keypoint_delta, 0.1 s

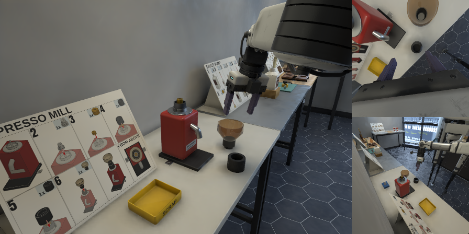R 196 257 680, -15 98 13, 95 11 28, 77. Camera 471, 0 38 93, 100 1 0

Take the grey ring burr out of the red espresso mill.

R485470506496496518501502488
